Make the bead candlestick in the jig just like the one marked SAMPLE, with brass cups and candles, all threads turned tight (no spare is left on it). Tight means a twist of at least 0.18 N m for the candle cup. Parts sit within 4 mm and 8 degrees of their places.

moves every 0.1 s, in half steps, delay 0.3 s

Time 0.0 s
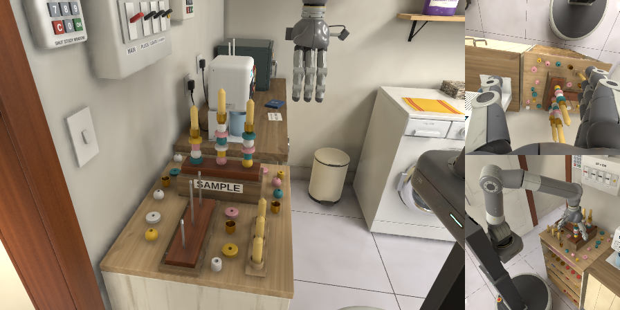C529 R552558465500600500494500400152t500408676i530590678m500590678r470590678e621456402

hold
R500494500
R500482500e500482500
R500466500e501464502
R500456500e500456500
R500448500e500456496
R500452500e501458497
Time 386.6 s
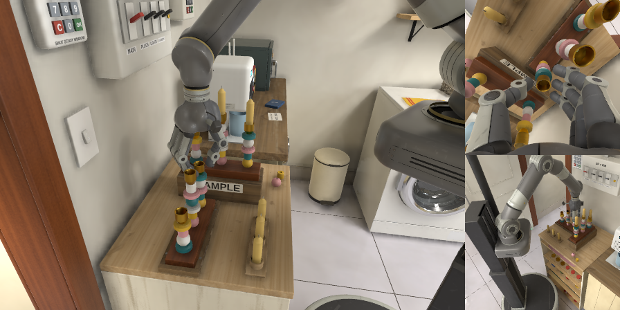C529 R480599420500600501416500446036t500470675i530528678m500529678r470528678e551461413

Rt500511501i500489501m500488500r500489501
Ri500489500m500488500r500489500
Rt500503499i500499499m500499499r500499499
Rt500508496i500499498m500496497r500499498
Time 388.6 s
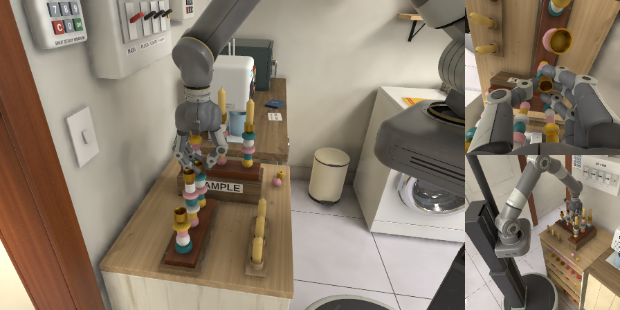C529 R481599419499600499404500529023t500482674i530507674m500528679r470506674e550461405

R499498498500598500500t500518492
R498498501500598500500t500517493r500501500
R496498502499598498500t500516493m500475492e490514456
R496498502499598498500i500501501r500501501
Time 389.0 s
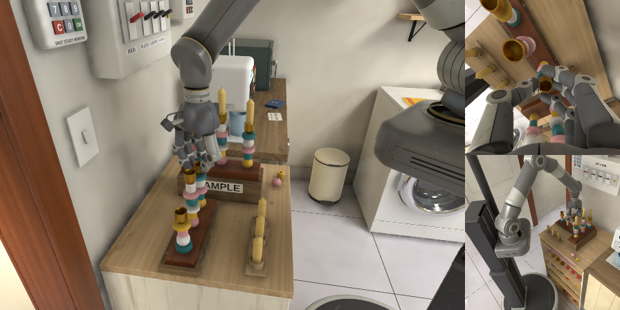C529 R480599419500600500443500582023t500482675i530506674m500527679r470506674e548462397

R498500501500598500500t500516493m500477493r500501501
R501500502500598500500
R501500502499586498500t500515494
R498500501501566497500t500514494i500501500r500501500
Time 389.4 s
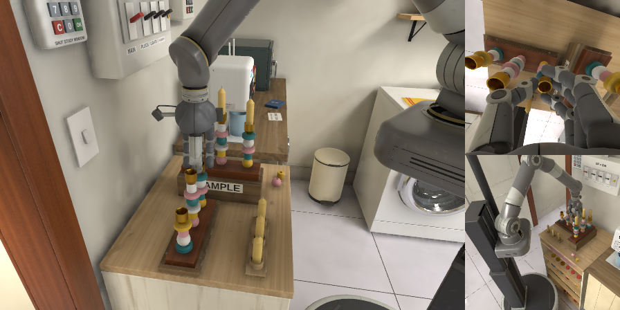C529 R479599419500600500515500599022t500481675i530507674m500527679r470507674e547464387

R500500500500538500500t500513495m500479494
Rm500478493
Rt500511496i500501501r500501501
hold
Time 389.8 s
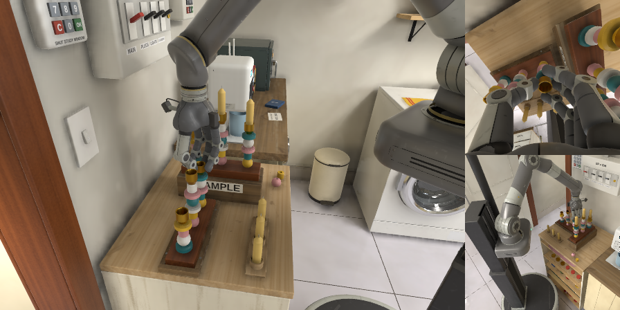C529 R479599419500600500561500579022t500482675i530508674m500527680r470508674e545467381

Rt500509497i500501500m500483495
Rt500503499i500500499m500494499r500500499
Rt500499500m500501500r500500499
Rt500498500i500502500m500502500r500502500
Rt500497499i500504500m500503499r500504500
Rt500496499i500505500m500503499r500505500
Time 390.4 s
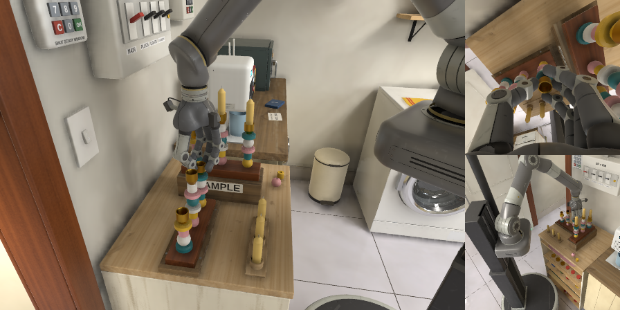C529 R479599419500600500561500579023t500481675i530509674m500528680r470509675e545467381

Rt500487500i500516502m500509499r500516502
Rt500489501i500517503m500506499r500516503
Ri500515503m500501499r500514503
Rm500495500r500508502
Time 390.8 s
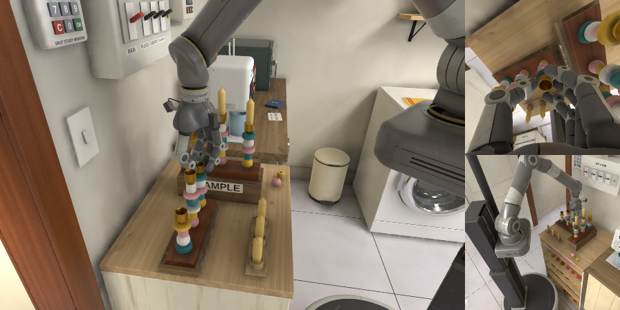C529 R479599419500600500561500579033t500476675i530515675m500532679r470515675e545467381

R501498502i500504501m500495500
R502496504
R505492504
R505484504500502500500r500501500
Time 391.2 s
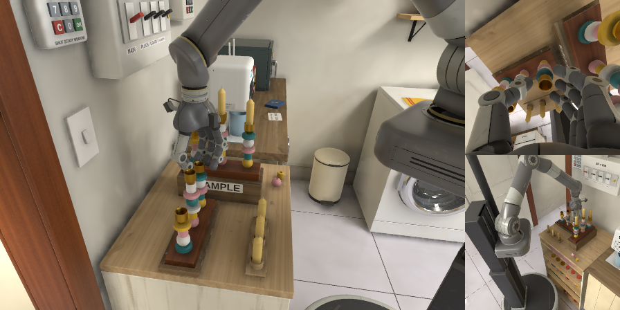C529 R479599419500600500561500579042t500468676i530529678m500533679r470529678e545467381

R507474501
R516468496500508500500i500501500
R528468492502516499500
R544476481502526499500
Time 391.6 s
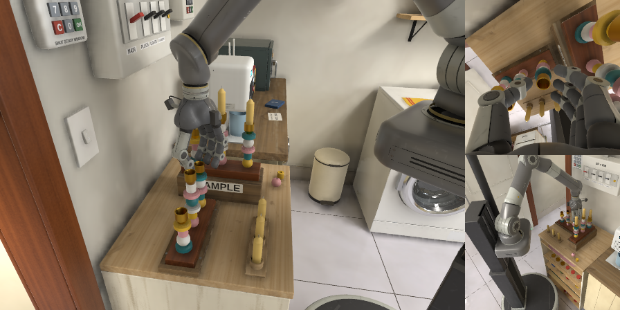C529 R480596420500600500562501579040t500468676i530530678m500531679r470530678e547465382

R562490467500536500500
R573508454500540500500
R577524445499542498500
R574536440499544498500
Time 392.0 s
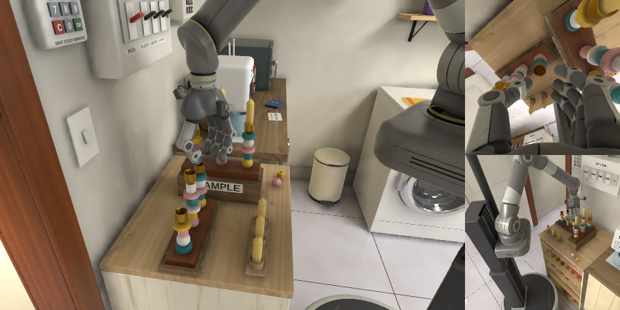C529 R488590416499600500573500568040t500468676i530530678m500531679r470530678e555458377

R570542440501542497500
R568548441501540497500
R565552443500538500500
R552554454500530500500
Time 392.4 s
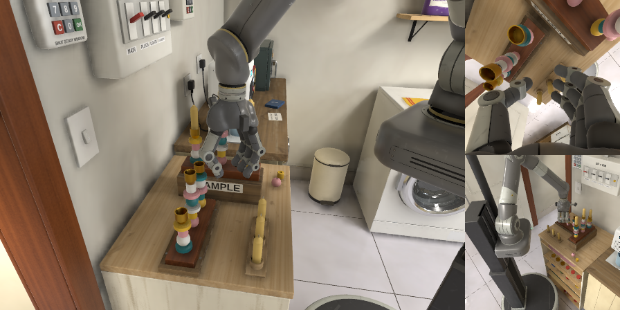C529 R504596404500600500592501540040t500468676i530531678m500531679r470530678e562455367

R538552466500522500500
R521538480500512500500
R510522493500504500500
R502510499
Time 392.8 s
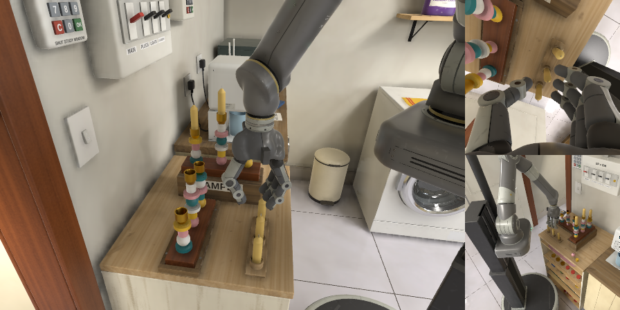C529 R518610392500600500599500513040t500468676i530531678m500531679r470530678e562458360

R500504500
R500502500
hold
hold
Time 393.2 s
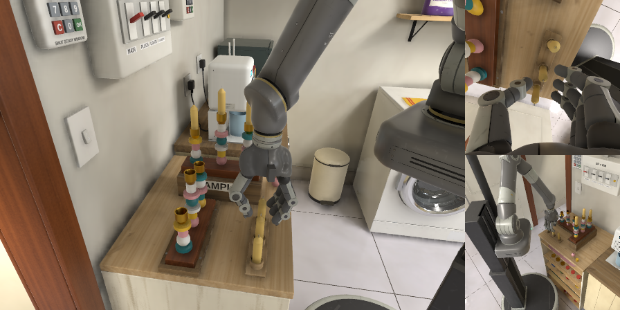C529 R519613391500600500599500511040t500468676i530531678m500531679r470530678e561460359

hold
hold
R500508500m500498499r500499500
R500518500t500507498i500497499m500495498r500496499
R500528500t500503500i500497500m500496500r500496500
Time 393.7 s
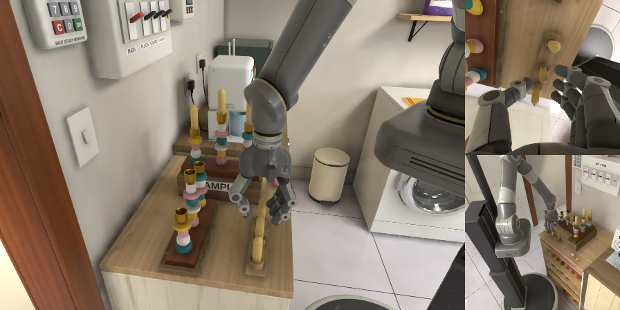C529 R519613391500600500599500511040t500468676i530531678m500531679r470530678e561460360

R498538501t500506499m500497500r500497500
R501542502t500514496i500492499m500493499r500492498
R500542500t500501500i500499500m500499500r500499500
R500532500t500508498i500495499m500494499r500494499
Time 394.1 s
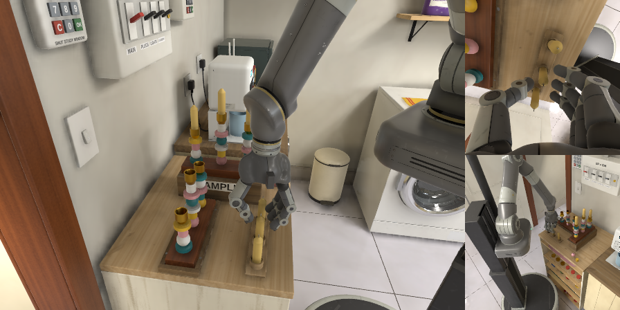C529 R519619391500600500599500511032t500472675i530528678m500527678r470527678e556464360

R501522502t500493503i500502501m500502501r500503501
R502512499i500501501
R500504500
hold
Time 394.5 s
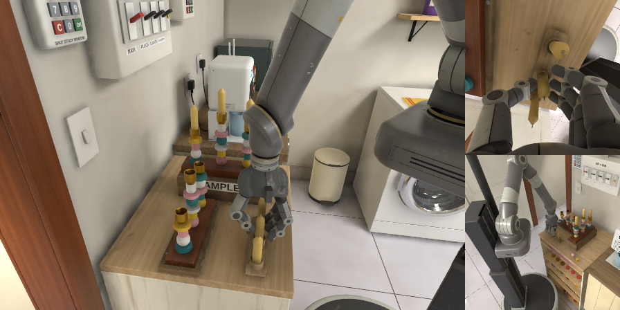C529 R519627391500600500599500511022t500478674i530524677m500523677r470522677e550469362

R500500500
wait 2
Rt500505500i500495500m500495500r500492500
Rr500490500
Rt500506500i500495500m500495500r500495500
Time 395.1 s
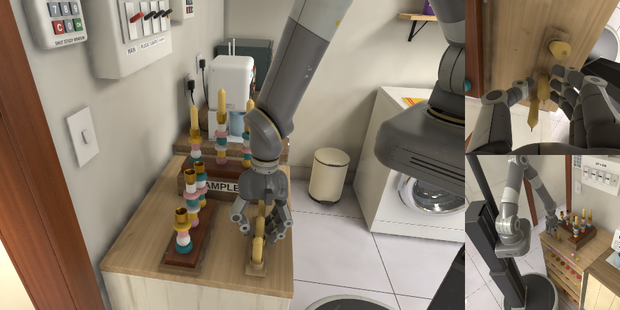C529 R519628391500600500599500511030t500472676i530526678m500526678r470526678e550469363

Rt500506500i500495500m500495500r500495500
Rt500505500i500495500m500495500r500498500
Rt500502499i500499500m500499500r500499500
Rt500504498i500499499m500497499r500498499
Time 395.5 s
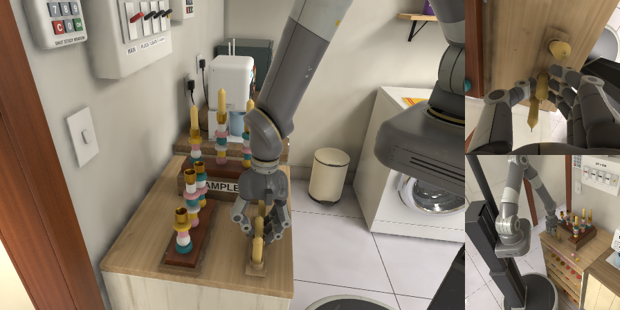C529 R519628391500600500599500511020t500478676i530520678m500521678r470518678e550469363

Rt500507497i500498499m500495498r500497499
R500494500
R500484500t500507497i500497499m500493497r500497499
R500468500r500497499
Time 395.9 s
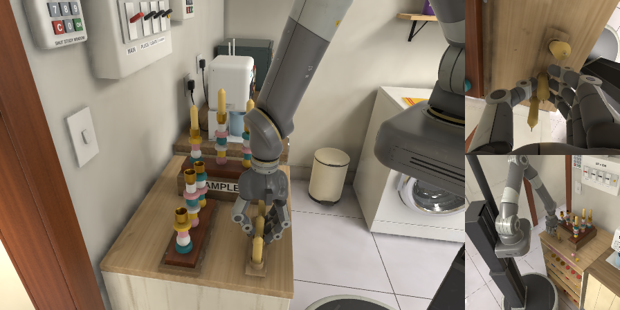C529 R519628391500600500599500511018t500480675i530518678m500521679r470516677e550469363

R498454501t500506498m500492497
R490440494499500498500
R472426486499502498500i500499500
R451422481
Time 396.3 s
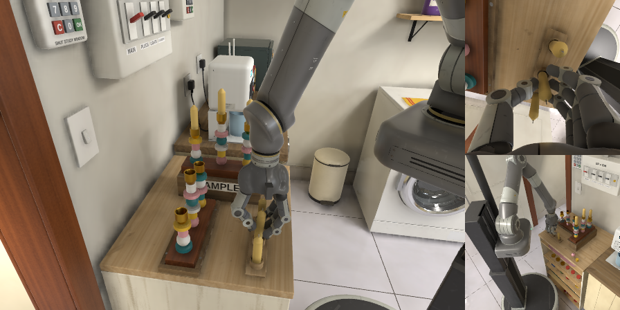C529 R519621391499600500599501511017t500482675i530515677m500521678r470513676e555464361

R432426480m500491497
R420434482
R409440483501500497500
R405448483502500495500
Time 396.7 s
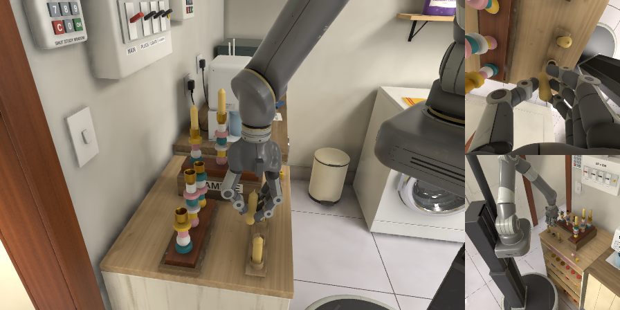C529 R509604387500600499599500510017t500482675i530514677m500521678r470512676e564459356

R402454482
R407464484500498496500
R415474486499498494500
R436488491500500496500
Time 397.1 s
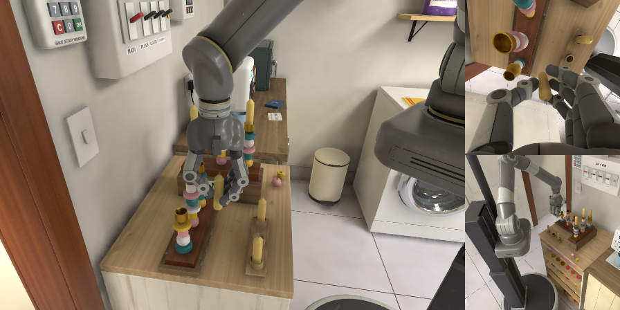C529 R488592383503600500599497510017t500482675i530514677m500521678r470512676e560464353

R462498493501500497500
R484502495
hold
hold
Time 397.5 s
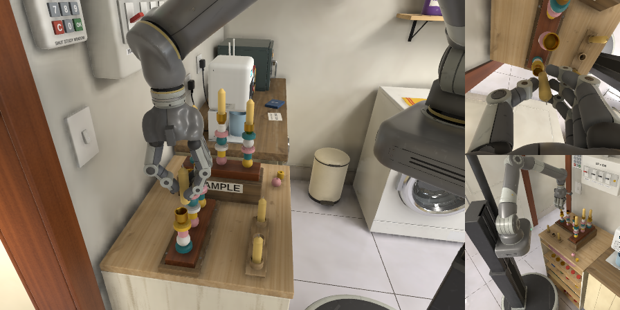C529 R474589380507600501599493511017t500482675i530514677m500521678r470512676e552472354

hold
R500500500
hold
hold
hold
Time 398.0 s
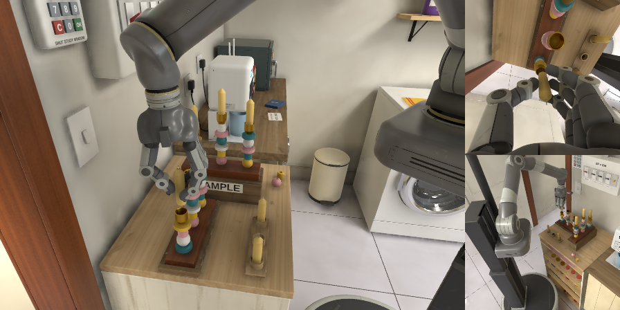C529 R473589380507600501599493511017t500482675i530514677m500521678r470512676e552472354

R500506500
R498512501
R498516501501500502500
R498520501t500504499m500490497
R502520499
R500518500
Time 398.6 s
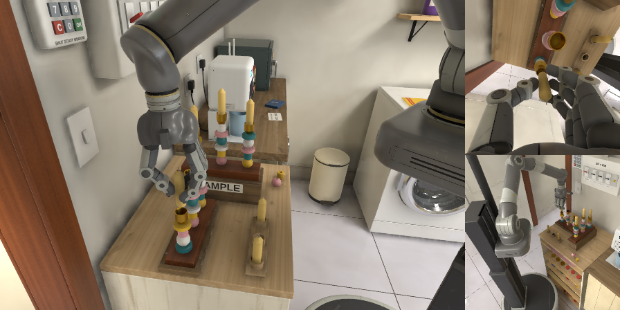C529 R473591381507600501599493511017t500482675i530514677m500521678r470512676e551473354

R500516500501500502500
R500516500
R502514499
R500514500
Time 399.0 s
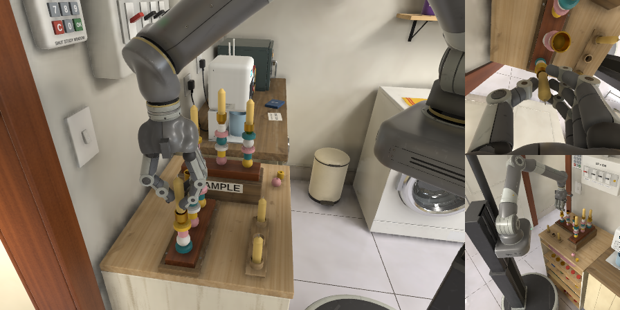C529 R473595381506600501599494511017t500481675i530514677m500521678r470512676e550476353

R500510500
hold
hold
hold
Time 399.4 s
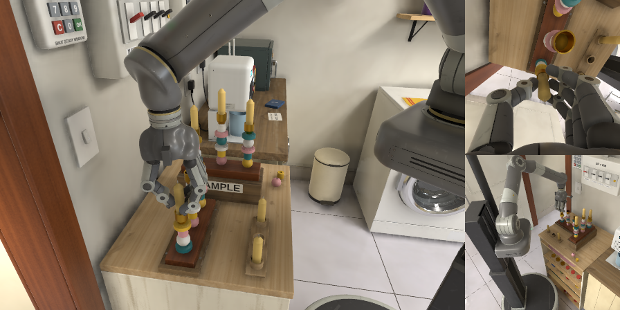C529 R473599380506600502599494511017t500481675i530514677m500521678r470512676e549477353

hold
R500500500t500503499m500495498
Rt500501500m500499500
Rt500498500i500502500m500502500r500502500
Rt500497500i500503500m500503500r500503500
Rt500495500i500505500m500504500r500505500
Rt500493500i500508501m500506500r500510501
Ri500508501m500503500r500510501
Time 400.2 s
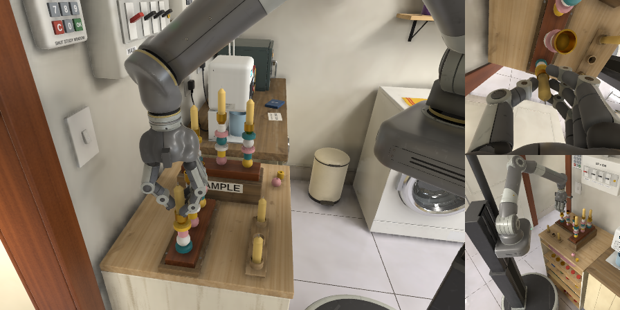C529 R473599380505600502599494511020t500479675i530516677m500523679r470513676e549477353

Rm500501499r500508501
Ri500504501r500505501
hold
R501496502t500499500
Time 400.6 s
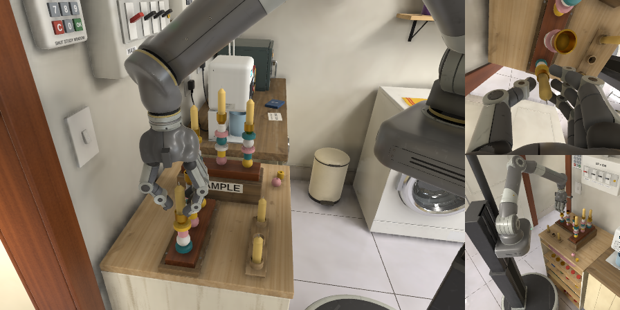C529 R473599380505600502599494511030t500474676i530523677m500527679r470522677e549477353

R503488501i500501500
R504480500
R504472500
R503460501
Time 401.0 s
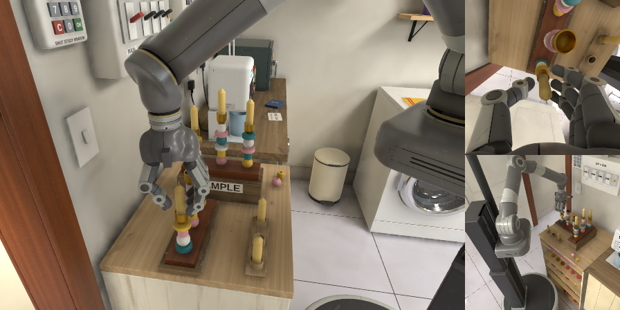C529 R473598380505600502599495511031t500472676i530525678m500526678r470525678e549476353

R503446501
R506442499500498500500
R514444497498496501500
R532458492499492503500
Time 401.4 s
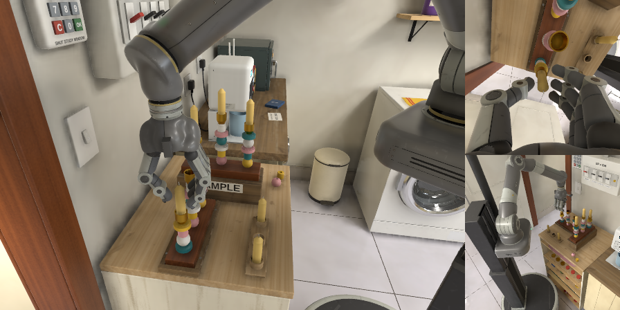C529 R474590380505600502599495511031t500472676i530526678m500526678r470525678e553471354

R551474489500490504500
R570498487497488504500e554458494
R586528488497486504500
R592552489499484503500
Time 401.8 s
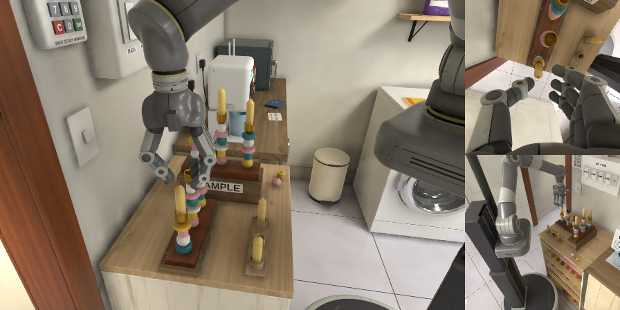C529 R480579379502600501599498516031t500472676i530526678m500526678r470525678e562462354

R589564488500484500500
R582574488500486500500
R574582490500488500500
R564582493501490497500
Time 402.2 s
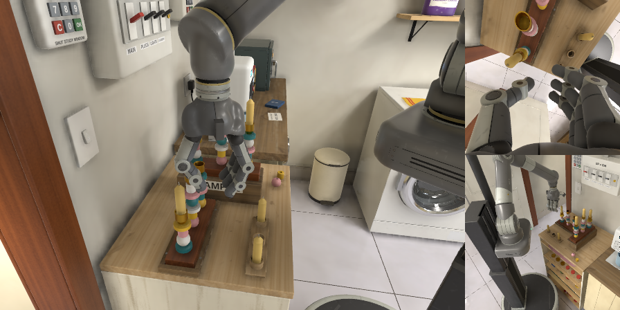C529 R498587376500600500596500526031t500472676i530526678m500526678r470525678e571455354

R552576495499492498500
R534558495500496500500
R518536499500498500500
R506518499
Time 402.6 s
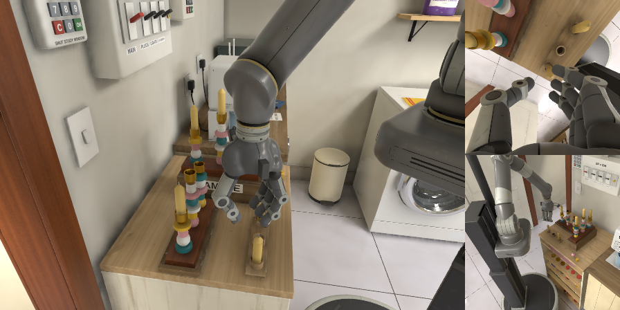C529 R513605374501600500594500535031t500472676i530526678m500527678r470525678e567458353

hold
R500502500
hold
hold
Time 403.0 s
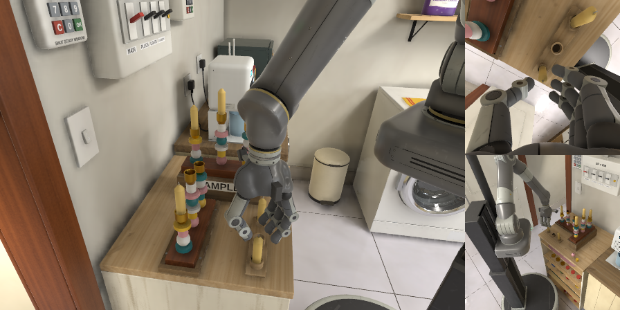C529 R517613374501600500593500537031t500472676i530526678m500527678r470525678e565460353

hold
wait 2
R500508500
R500518500
R500528500
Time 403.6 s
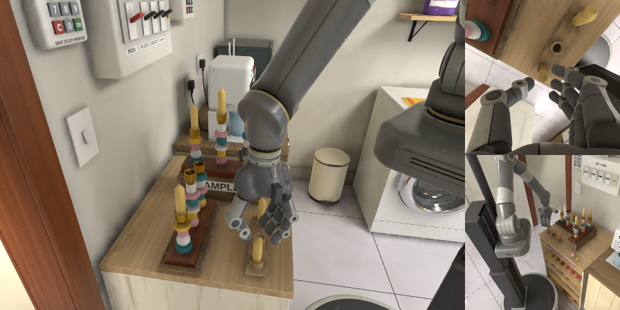C529 R517613374501600500593500537031t500472676i530526678m500527678r470525678e565460353

R499538498
R500544500
R500542500
R500532500
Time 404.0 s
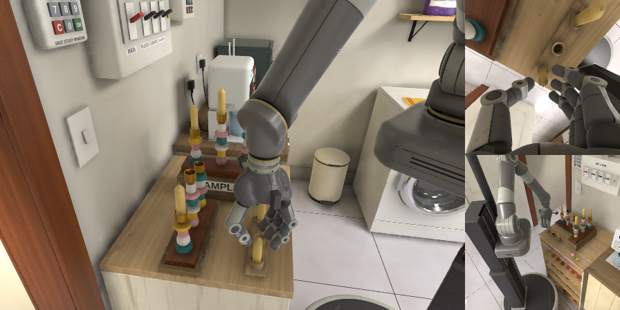C529 R516619374501600500593499537031t500472676i530526678m500527678r470525678e560464353

R500522500
R500512500
R501504502
hold
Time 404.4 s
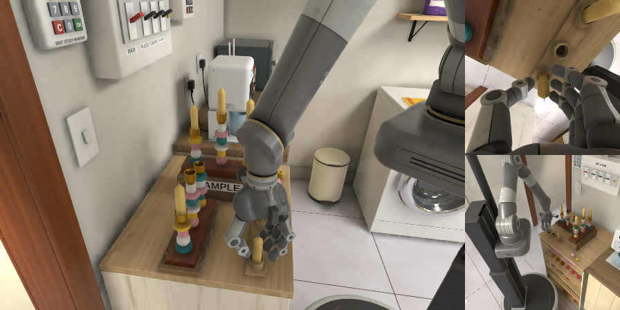C529 R516627373501600500593499537031t500472676i530526678m500527678r470525678e555469353

hold
hold
Rt500508500i500495500m500492500r500495500
Rt500510500m500490500
Rt500504500i500495500
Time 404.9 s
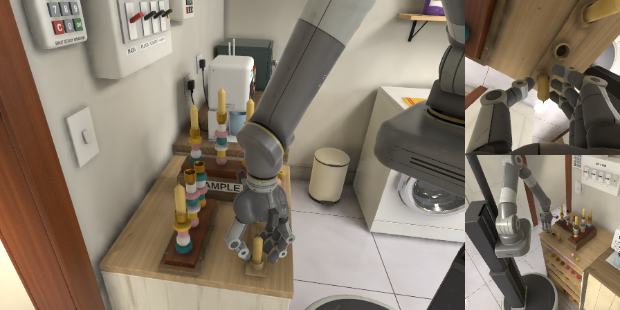C529 R516627374500600500593500537031t500472676i530526678m500527678r470525678e554470354

Rt500504500i500495500r500495500
Rt500499500i500495500m500501500r500495500
Rt500501500i500499500m500499500r500501500
Rt500504498i500500499m500497499r500500499
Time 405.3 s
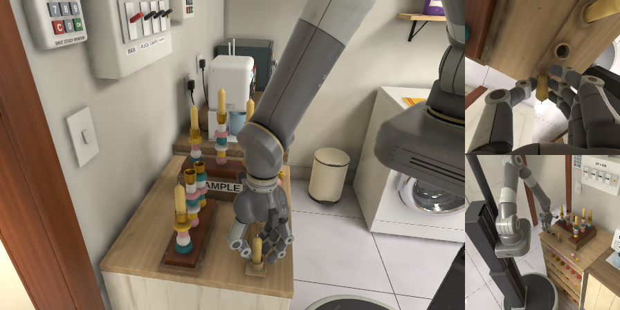C529 R516627374500600500593500537018t500478676i530521678m500519678r470520678e554469354

Rt500507498i500499499m500495498r500500499
Rt500508497i500498499m500494498r500497499
R500500500
R500494500i500498500m500493498
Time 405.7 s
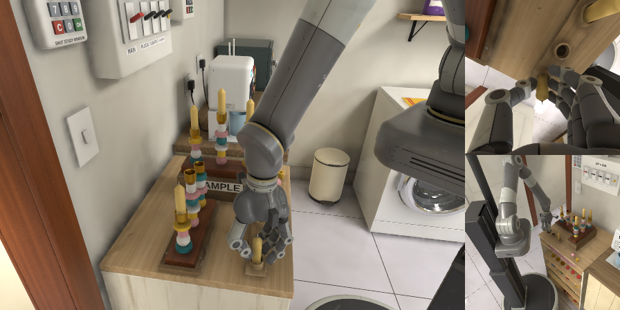C529 R516627374501600500593500537017t500479675i530518677m500520678r470519677e554470354

R500484500m500492498
R500470500r500499500
R499454503
R491438514500498500500
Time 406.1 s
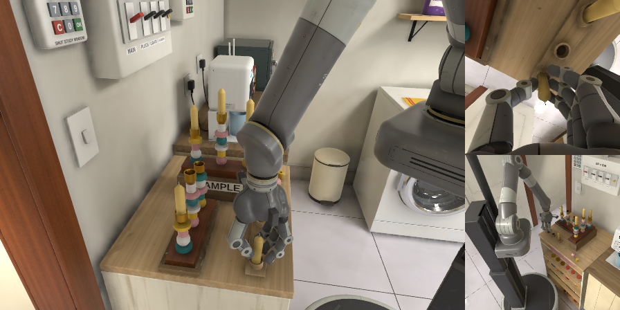C529 R516626373501600500593500536016t500481675i530516677m500520678r470517677e556468353

R479424529500496500500
R466420546500494500500
R455424560502494499500
R448430569502494499500
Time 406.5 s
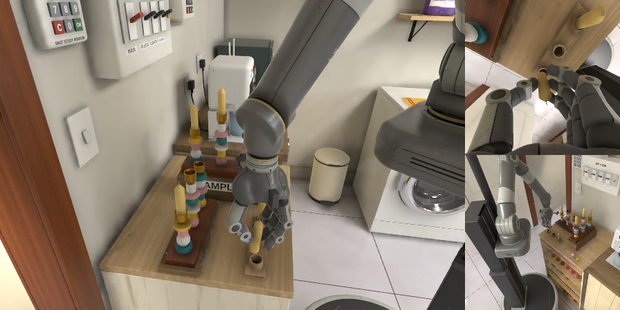C529 R513610378500600499592500539016t500481675i530516677m500520679r470516677e563460355

R444436573502492499500
R443440576501492497500
R442444579501492497500i500499500m500491497
R438450579503492496500
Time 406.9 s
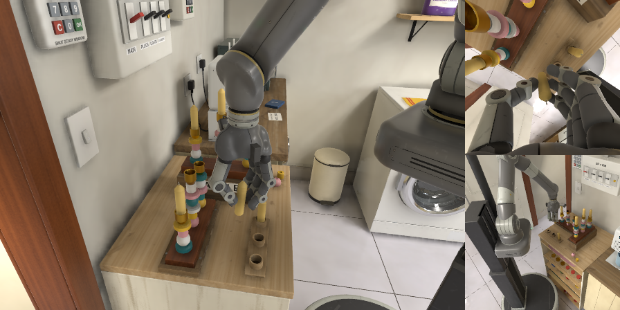C529 R503596391500600500590500543016t500481675i530516677m500520679r470516677e565455362

R435454578503492496500
R437462573503492496500
R444476564504492495500
R457488546503494496500
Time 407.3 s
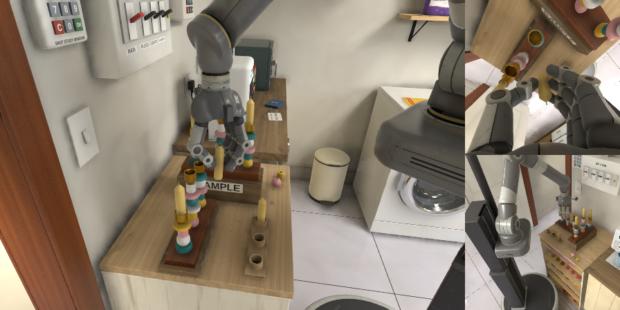C529 R489585408503600501587497548016t500481675i530515677m500520679r470516677e558457370

R475496525
R488500511502500499500
R497502504
hold
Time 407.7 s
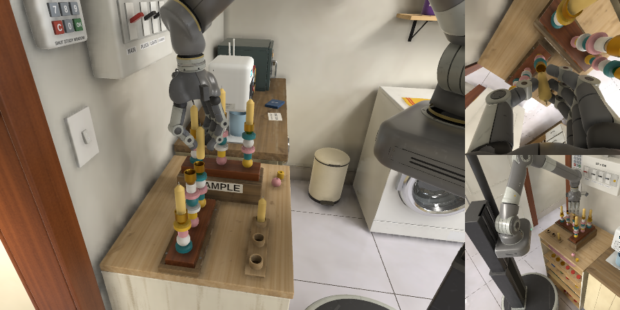C529 R480581419506600503585493552016t500481675i530515677m500520679r470516677e551463375

hold
hold
hold
hold
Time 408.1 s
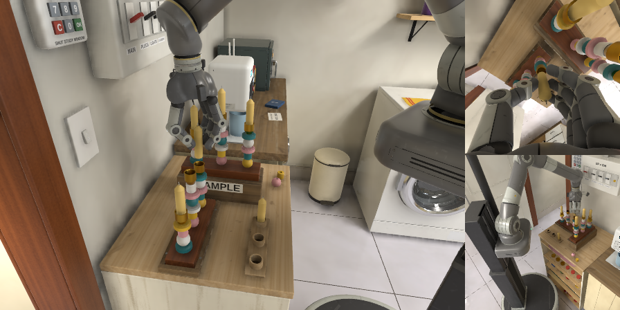C529 R479582420506600504585493552016t500481675i530515677m500520679r470516677e550464375

hold
R500506500t500505499m500490496r500499500
R500512500
R501518502503500501500
R501520502
R500518500502500499500
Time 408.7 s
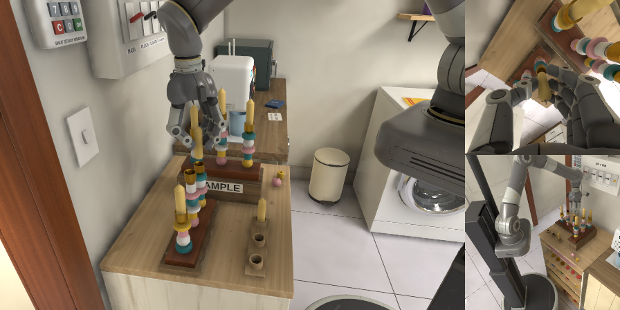C529 R479583420506600504585493552016t500481675i530515677m500519678r470515677e549464375

R500516500
R500516500
R502516499
R503516501
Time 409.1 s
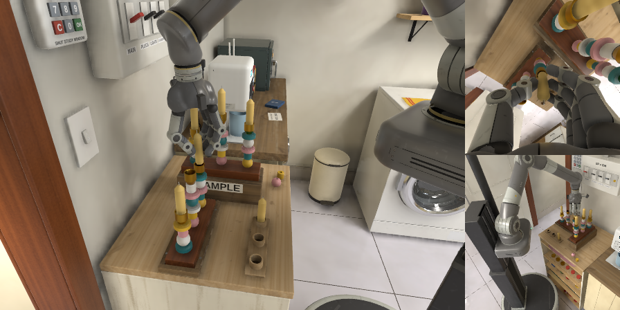C529 R479588420507600505585492552016t500480675i530515677m500519678r470515677e548466374

R501514502
R500508500
R500504500
hold
